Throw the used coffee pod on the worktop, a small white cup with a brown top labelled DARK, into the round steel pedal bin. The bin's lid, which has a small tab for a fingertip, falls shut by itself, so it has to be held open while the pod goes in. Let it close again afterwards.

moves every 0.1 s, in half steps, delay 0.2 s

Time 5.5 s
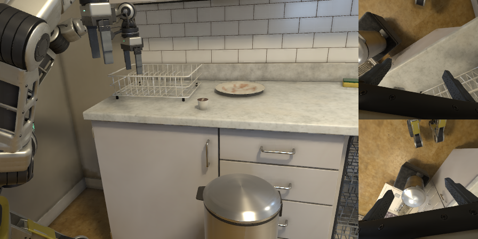C521 R450528430500600500451500587110e434507369 L453554527500600500451500587110e383520522

hold
R509508505503500503500
R521518512507500505500e532516500
R536538523512502509500e547528495
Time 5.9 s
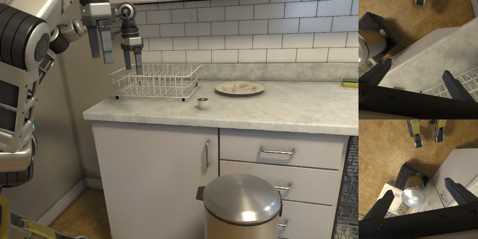C521 R451528431499600501451499587110e435508369 L452554527500600500451500587110e383520522

R552558533519504512500e551536485
R557576535525506512500e549542472 L504502501501500498500
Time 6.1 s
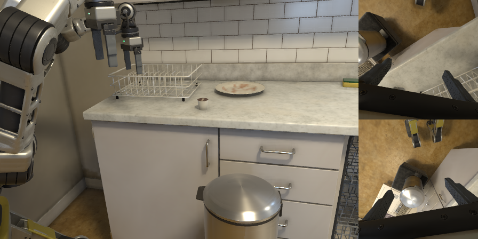C521 R453530432498600504452496587110e437509369 L453554527500600500451500587110e383520522

R559586531531508510500 L512506502501502496500
R554590527534512507500 L520510504503502493500
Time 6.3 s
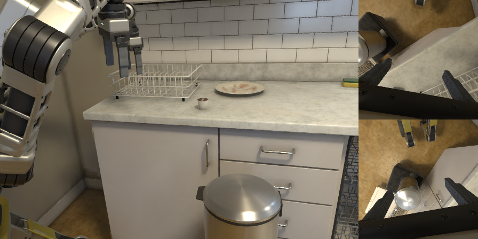C521 R459537436493599511454487588110e443513368 L453554527500600500451500587110e383520522

R550588526535516505500 L530516505505502487497e504512512
R544582524535518505500 L539520509507504483500e504516517
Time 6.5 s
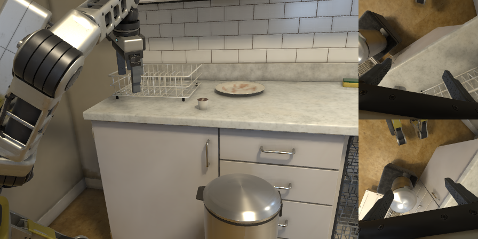C521 R465547439490597523457475587110e448518364 L454555527502600501452500588110e384520522

R541576522535518503500 L549526513508504479500e507518516
R541570520537516504500 L553526512511504478500e508516514
